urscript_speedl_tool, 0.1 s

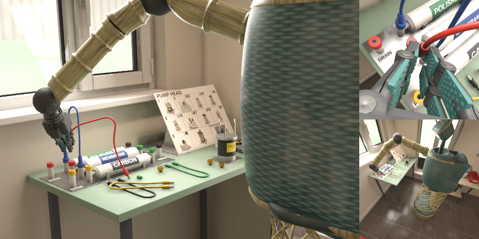R -412 386 1538, 7 78 62, 99 0 -12, 13. Base. Camera 1316, 0 19 98, 100 2 0

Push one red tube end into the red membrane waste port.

speedl(in_tool([0.042, -0.042, 0.136, -0.05, 0.05, 0.03]), a=5)
rq_move(255)
set_base([0.000, 0.000, 0.00])
